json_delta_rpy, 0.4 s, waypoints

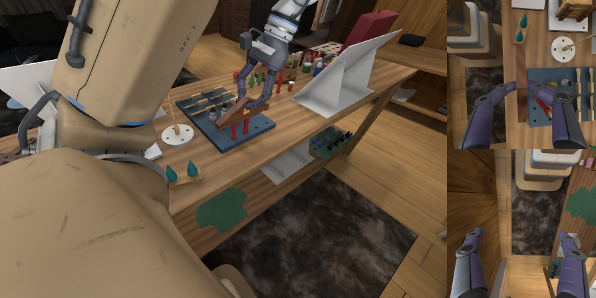R 367 -178 211, 0 0 -100, 0 100 0, 126, tips 0 -74 146, 0 74 147. L 362 360 211, -34 11 -93, 0 99 12, 11, tips 0 15 144, 0 -13 145. Base. Head 55 45. Camera 89 67 442, 40 58 -71, 82 -57 0

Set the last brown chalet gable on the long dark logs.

{"right": {"position": {"x": -0.4, "y": -0.1, "z": 0.1}, "index": {"index_x": 0.0, "index_y": -0.1, "index_z": 0.0}}, "left": {"position": {"x": -0.4, "y": -0.1, "z": 0.3}, "grip": 0.00, "thumb": {"thumb_x": 0.0, "thumb_y": -22.2, "thumb_z": -10.9}, "index": {"index_x": 0.0, "index_y": 33.9, "index_z": -20.0}}, "base": {"forward": -115.4, "left": 0.8, "turn_left": 0.0}}
